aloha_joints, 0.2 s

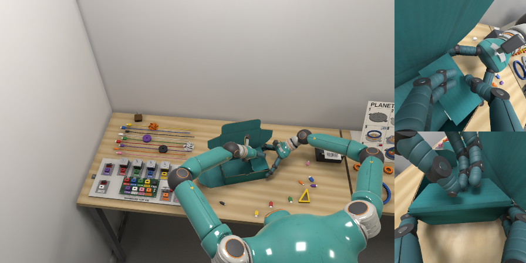R joints 76 63 -73 84 -42 47 -163, 539 -111 42, 6 80 -60, 99 -10 -4, 126, tips 0 -80 142, 12 82 141, -12 78 144. L joints 102 43 -91 90 -73 27 -70, 546 -92 98, 20 -71 -68, -67 -60 44, 13, tips 0 16 145, 12 -14 146, -12 -14 147. Torso joints 459. Base. Camera -320 407 1406, 63 -15 -76, -26 -96 -3
[1.778, 0.749, -1.581, 1.563, -1.268, 0.463, -1.222, 0.10, 0.000, 0.016, 0.145, 0.012, -0.014, 0.146, -0.012, -0.014, 0.147, 1.327, 1.091, -1.277, 1.471, -0.730, 0.815, -2.853, 1.00, 0.000, -0.080, 0.142, 0.012, 0.082, 0.141, -0.012, 0.078, 0.144, 0.459, 0.000, 0.000, 0.000]

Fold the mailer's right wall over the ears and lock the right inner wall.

[1.887, 0.679, -1.651, 1.514, -1.307, 0.567, -1.126, 0.11, 0.000, 0.016, 0.145, 0.012, -0.014, 0.147, -0.012, -0.015, 0.146, 1.326, 1.088, -1.280, 1.470, -0.732, 0.811, -2.850, 1.00, 0.000, -0.068, 0.146, 0.012, 0.077, 0.144, -0.012, 0.062, 0.150, 0.459, 0.000, 0.000, 0.000]
